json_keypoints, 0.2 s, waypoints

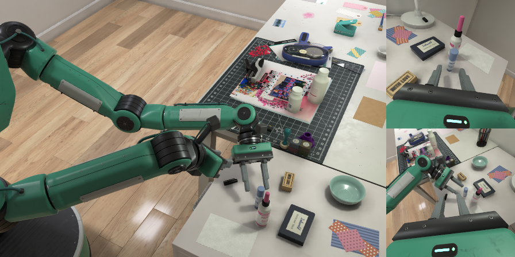R 790 213 210, 25 73 -64, 95 -31 1, 30. L 862 310 45, 51 -70 -50, -81 -59 0, 44. Camera 1062 -438 946, -35 65 -67, 88 48 1
{"right": {"points": [761.0, 125.7, 286.4, 766.6, 221.1, 209.6, 814.3, 205.3, 209.9]}, "left": {"points": [801.2, 394.2, 105.4, 836.5, 291.4, 45.2, 888.4, 329.2, 45.3]}}

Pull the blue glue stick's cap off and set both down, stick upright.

{"right": {"points": [761.1, 125.7, 286.4, 766.7, 221.0, 209.6, 814.4, 205.2, 209.8]}, "left": {"points": [816.4, 374.0, 91.6, 851.9, 271.3, 31.4, 903.8, 309.2, 31.6]}}
